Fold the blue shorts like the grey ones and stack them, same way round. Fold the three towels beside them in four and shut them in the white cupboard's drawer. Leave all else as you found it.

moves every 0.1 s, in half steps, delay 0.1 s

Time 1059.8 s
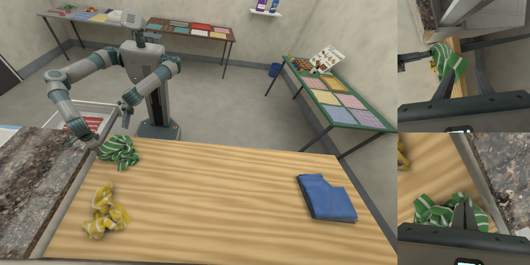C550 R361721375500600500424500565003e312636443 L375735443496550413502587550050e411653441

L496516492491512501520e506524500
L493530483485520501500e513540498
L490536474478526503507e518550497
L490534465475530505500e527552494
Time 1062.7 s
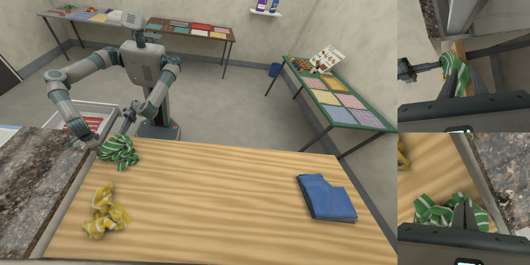C550 R361721375500600500424500565003e312636443 L373738431475533409508595532035e434673435

L503482511e434432510
L504486508e458452505
hold
hold
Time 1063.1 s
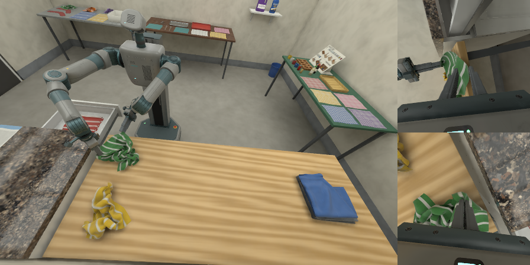C550 R361721375500600500424500565003e312636443 L372736433474532409509595531030e425664436

L504496501
hold
hold
hold
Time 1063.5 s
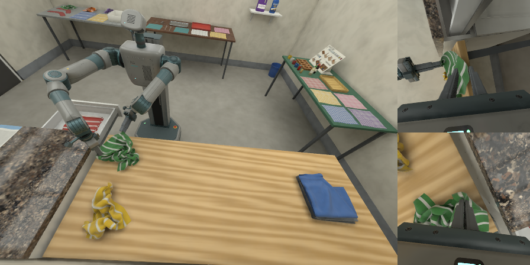C550 R361721375500600500424500564003e312636443 L373736433475533409509595531030e424663436

L501502503500500500489
L503506505500500500477
L502512507
L504514508499500502495
L503512505
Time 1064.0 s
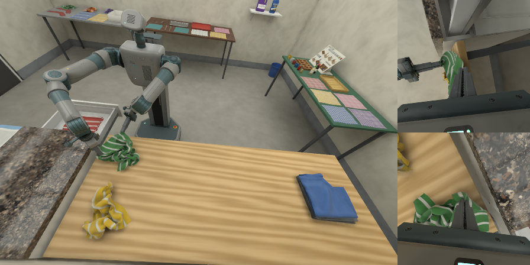C550 R361721375500600500424500565003e312636443 L373737433475533409509594532003e424664436

hold
L501502503
hold
hold
